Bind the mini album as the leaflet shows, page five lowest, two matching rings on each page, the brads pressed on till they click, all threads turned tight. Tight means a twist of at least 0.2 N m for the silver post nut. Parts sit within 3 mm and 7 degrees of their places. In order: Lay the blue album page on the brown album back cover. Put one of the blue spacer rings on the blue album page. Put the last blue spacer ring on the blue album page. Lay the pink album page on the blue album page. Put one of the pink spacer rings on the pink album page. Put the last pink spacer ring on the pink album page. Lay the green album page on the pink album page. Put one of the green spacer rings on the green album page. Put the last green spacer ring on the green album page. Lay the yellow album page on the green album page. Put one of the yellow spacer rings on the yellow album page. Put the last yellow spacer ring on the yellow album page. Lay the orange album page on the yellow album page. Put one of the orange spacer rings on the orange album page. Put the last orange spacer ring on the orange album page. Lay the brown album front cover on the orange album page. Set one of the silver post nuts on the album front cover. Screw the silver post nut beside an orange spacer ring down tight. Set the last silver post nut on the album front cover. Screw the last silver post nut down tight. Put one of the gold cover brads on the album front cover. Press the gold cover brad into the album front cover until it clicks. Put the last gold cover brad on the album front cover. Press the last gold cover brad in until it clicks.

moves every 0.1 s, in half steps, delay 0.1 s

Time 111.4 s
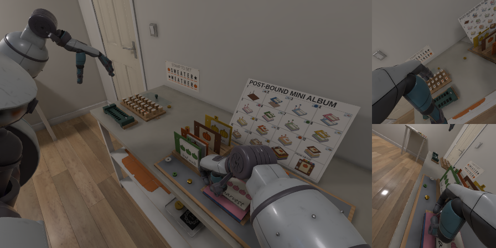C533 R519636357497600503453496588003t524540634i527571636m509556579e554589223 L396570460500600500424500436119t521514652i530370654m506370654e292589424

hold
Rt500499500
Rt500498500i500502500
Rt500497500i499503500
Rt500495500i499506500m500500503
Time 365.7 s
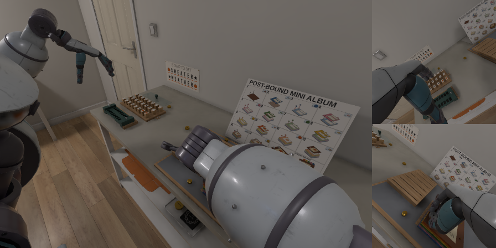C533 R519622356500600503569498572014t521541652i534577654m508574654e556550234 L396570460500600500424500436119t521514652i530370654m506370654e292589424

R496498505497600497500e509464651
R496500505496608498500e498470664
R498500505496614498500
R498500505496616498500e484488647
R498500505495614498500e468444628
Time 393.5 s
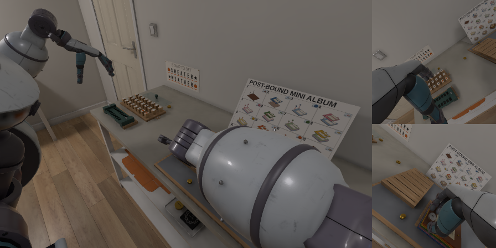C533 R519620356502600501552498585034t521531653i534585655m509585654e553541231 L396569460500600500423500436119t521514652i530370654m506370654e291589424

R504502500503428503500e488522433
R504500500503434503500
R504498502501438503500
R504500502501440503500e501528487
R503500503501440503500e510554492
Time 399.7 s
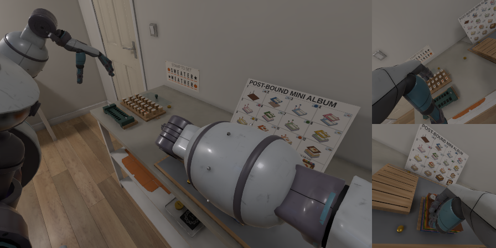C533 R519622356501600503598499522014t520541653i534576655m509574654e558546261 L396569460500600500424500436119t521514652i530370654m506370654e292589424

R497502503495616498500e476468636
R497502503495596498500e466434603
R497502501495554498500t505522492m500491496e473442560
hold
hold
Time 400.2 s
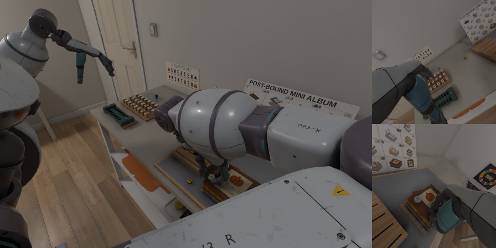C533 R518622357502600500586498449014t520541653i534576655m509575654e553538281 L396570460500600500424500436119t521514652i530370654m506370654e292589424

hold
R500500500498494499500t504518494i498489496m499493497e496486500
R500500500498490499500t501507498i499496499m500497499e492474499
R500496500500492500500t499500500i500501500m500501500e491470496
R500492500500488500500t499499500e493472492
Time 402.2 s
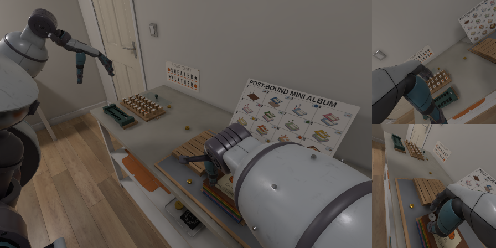C533 R520620356501600502496498600033t522531653i534585655m509585654e552547220 L396570460500600500424500436119t521514652i530370654m506370654e291589424

R504502502501438503500e515568507
R504502502501438503500
R501500503499432502500
R499500502497426501500
R501500503497420501500
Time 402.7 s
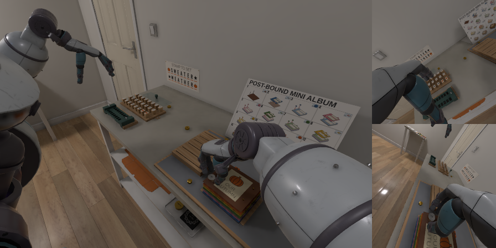C533 R520620357499600502442498581033t522531653i534585655m509585654e556559227 L396569460500600500424500436119t521514652i530370654m506370654e292589424

R500502504499410502500e519520583
R500502504497396501500
R498500505497386501500e515508632
R496502505497380501500
R496502505496378498500e500492641
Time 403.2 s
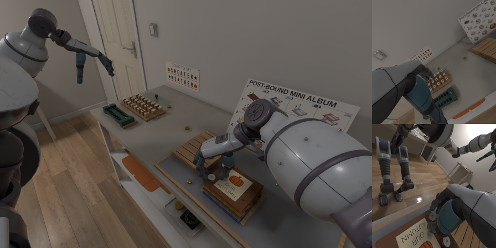C533 R520620357497600502400497505033t522531653i534585655m509585654e560564253 L396570460500600500424500436119t521514652i530370654m506370654e291589424

R496506505496376498500e493482633
R496502505496402498500
R497500501496450498500
R501500498
hold
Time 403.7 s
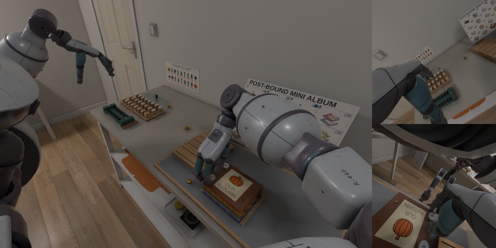C533 R519621358498600499425498434033t522531653i534585655m509585654e559562272 L396570460500600500424500436119t521514652i530370654m506370654e291589424

hold
R499500502498500499500
Rt500501500i499497499m500499500
R500504500t500504500i499495499m500496500
R501506498i500496500
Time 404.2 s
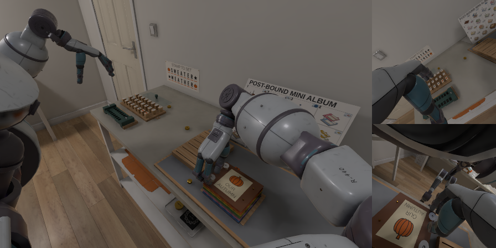C533 R519621358498600498425497434032t522532653i534583654m509585654e559562273 L396570460500600500424500436119t521514652i530370654m506370654e291589424

R501508498t500499500i500501500m500501500
R501506498t500505499i500498500m500498500e500498500
R500506500t499500500i500499500m500499500e499494502
R500504500t500502500i500499500m500499500
Rt501510498i499495499m500496499
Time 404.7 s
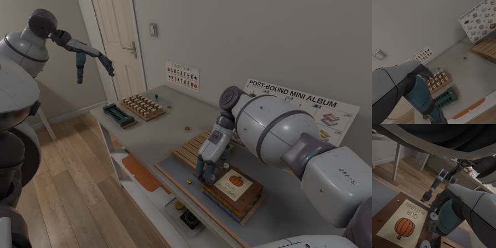C533 R520622358498600498425497434025t522535653i533580654m509581654e559562273 L396570460500600500424500436119t521514652i530370654m506370654e292589424

Rt501519495i499491498m499492497
Rt502521493i499490497m499490496
Rt501515496i499492498m500494498
R498502499t501513497
Rt502523492i498487496m500490496
Rt503528489i498485495m499488495
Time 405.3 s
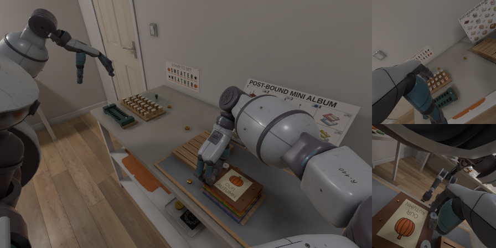C533 R519622357498600498425498434016t522541652i533578654m509577653e559562273 L396570460500600500424500436119t521514652i530370654m506370654e291589424

Rt503530489i498484495m499487495
R500500500
hold
Rt503529488i497483494
hold
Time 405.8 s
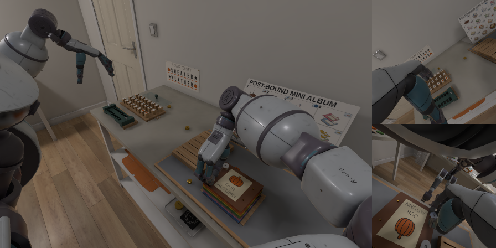C533 R520622358498600498425497434015t522542652i534577654m508577653e559562273 L396570460500600500424500436119t521514652i530370654m506370654e291589424

hold
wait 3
R498502499500508500500
R500504500500524500500
R501506498500536500500
R501506498500540500500
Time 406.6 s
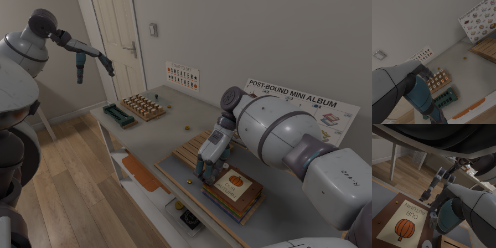C533 R520622358498600498420497440014t521542652i534577654m508576653e559562271 L396570460500600500423500436119t521514652i530370654m506370654e291589424

R501504498500542500500
R500504500502542501500
R500506500502542501500
R500506500502540501500t508527489m500487495
R500506500500542500500
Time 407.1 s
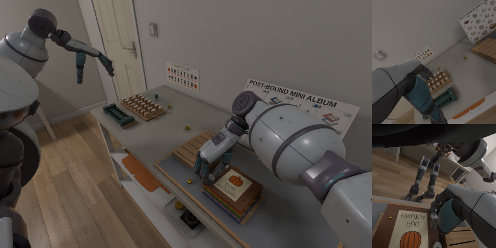C533 R520622357498600499403498476012t517543651i534575654m508576653e560565259 L396569459500600500423500436119t521514652i530370654m506370654e291589424

R500504500500542500500t510527489
R500506500502542501500
R500506500502542501500
R500506500502542501500
R500506500499542502500t511528489
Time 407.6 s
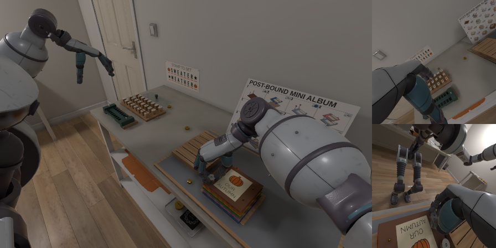C533 R520622357498600500400498508012t518543651i534575654m509576653e560566249 L396570460500600500423500436119t521514652i530370654m506370654e291589424

R500504500499542502500
R500506500500542500500
R500506500503542499500
R500506500502542501500
R500506500502536501500
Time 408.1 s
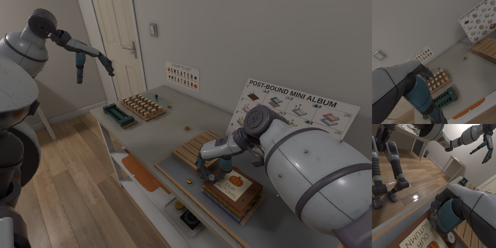C533 R520622356498600501411498546012t519543651i534575654m509576653e559566236 L396569459500600500423500436119t521514652i530370654m506370654e291589424

R500506500500526500500
R502508501500518500500
R501506503500516500500t511528489i496484494m499487494
R502506501502516501500
R502506501502516501500
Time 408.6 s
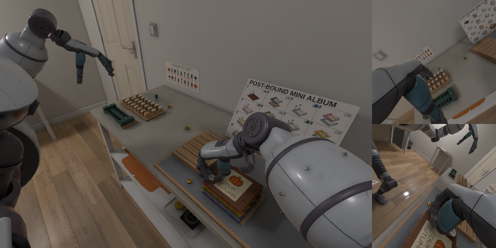C533 R520622356498600501421498562012t519543651i534575654m509576653e558566232 L396570460500600500424500436119t521514652i530370654m506370654e291589424

R502506501500520500500
R502506501500530500500
R502506501500534500500
R502506501502526501500
R502506501502518501500
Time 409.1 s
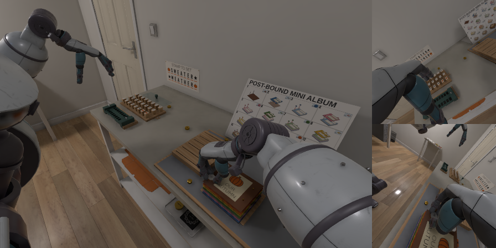C533 R519622356499600501435498576013t520543652i533576654m508576653e557565227 L396570460500600500423500436119t521514652i530370654m506370654e291589424

R502506501500516500500
R502508501500516500500t511528489
R502506501502516501500
R502506501502516501500
R502506501500516500500
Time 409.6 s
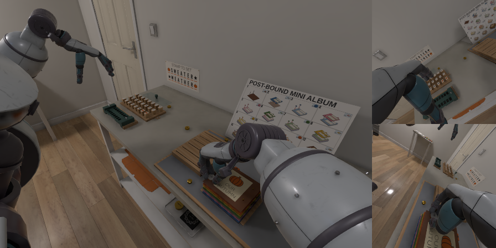C533 R519622356499600502446498584013t520543652i533576654m508576653e556564224 L396570460500600500424500436119t521514652i530370654m506370654e291589424

R502506501500516500500
R502506501500514500500
R502508501502514501500
R502508501502516501500
R502506501500522500500
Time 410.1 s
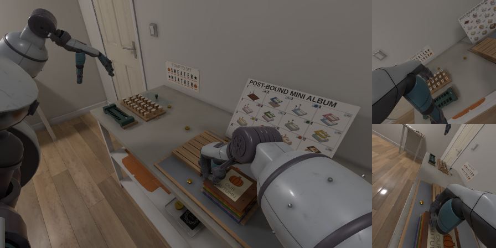C533 R519622356499600502457498590013t521543652i533576654m508576653e555564222 L396570460500600500424500436119t521514652i530370654m506370654e291589424

R500506500500532500500
R500506500500534500500
R502506501502526501500t512528489i497483494
R502506501502518501500
R502506501500516500500
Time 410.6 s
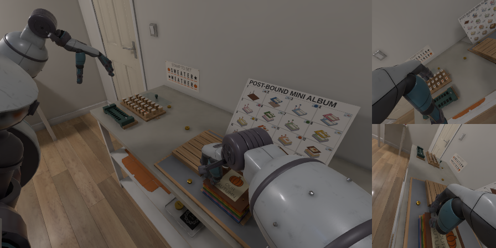C533 R519622356499600502477498597013t520543652i533575654m508576653e554563219 L396570460500600500424500436119t521514652i530370654m506370654e291589424

R502506501500516500500
R502506501500516500500
R503508499502516501500
R503506499500516500500
R502506501500516500500
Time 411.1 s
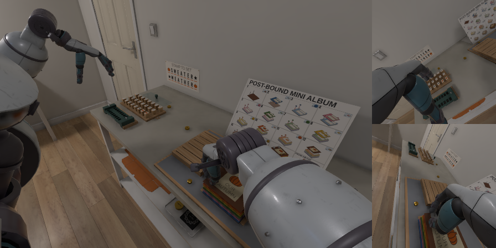C533 R519622356499600503491497600013t522543652i534575654m508576653e554563219 L396570460500600500424500436119t521514652i530370654m506370654e291589424

R502508501500516500500
R501508498500516500500
R501506498500516500500
R502506501500516500500
R502508501501516498500
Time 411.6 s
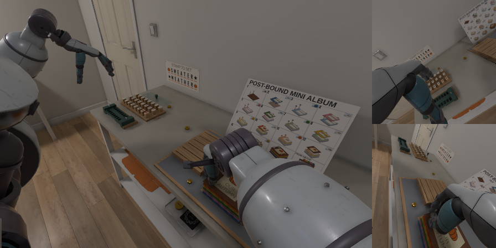C533 R519622356499600502501498600013t522543652i534575654m508576653e554563219 L396570460500600500424500436119t521514652i530370654m506370654e291589424

R501506498501516498500
R501506498500516500500
R503508499500516500500
R503506499500516500500
R501506498500522500500
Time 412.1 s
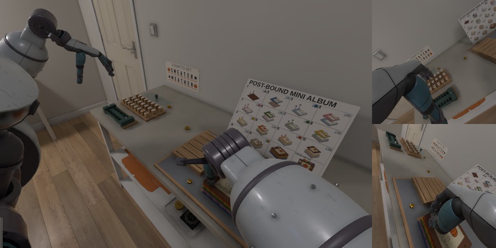C533 R519622356500600502515498599013t522543652i534575654m508576653e555563220 L396570460500600500424500436119t521514652i530370654m506370654e291589424

R500508500500532500500
R500506500500534500500
R501506498500528500500
R503506499501520498500
R503506499501516498500
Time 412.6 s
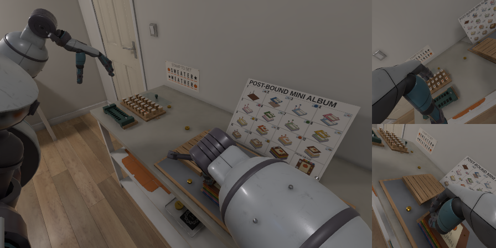C533 R519622356500600503536498593013t522543652i534575654m508577653e556563223 L396570460500600500424500436119t521514652i530370654m506370654e291589424

R500500500500498500500
hold
Rt508528489i497483493
hold
hold
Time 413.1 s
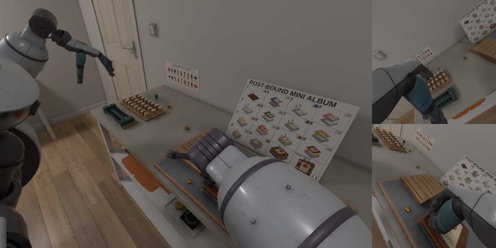C533 R519622356500600503536497593012t524543652i534575654m508576653e556563223 L396570460500600500423500436119t521514652i530370654m506370654e292589424

R500500500500504500500
R500502500500514500500
R500506500501528498500
R500508500499536497500
R500508500498538499500
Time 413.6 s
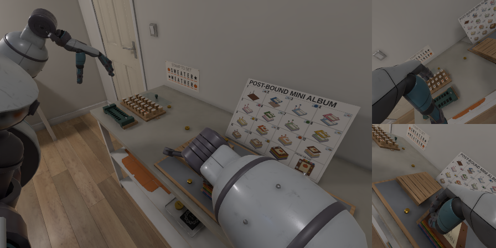C533 R518622356501600503550497587012t522543652i534575654m508577653e557564227 L396569460500600500424500436119t521514652i530370654m506370654e291589424

R503508499500532500500
R502502501500486500500
hold
hold
hold
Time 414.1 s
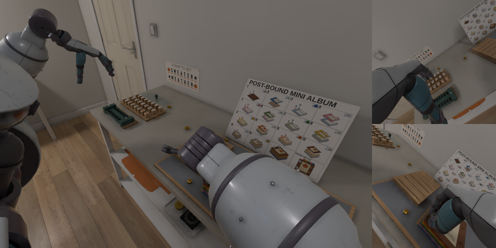C533 R518622356501600502549498587012t523543652i534575654m508577653e557564228 L396569459500600500424500436119t521514652i530370654m506370654e291589424

hold
R500502500500500500500t504514495i498491497m500493497
R500502500500496500500t501500500i500500501m500499500
R500500500501494498500t500499500i500501500m500501500
R500500500501494498500
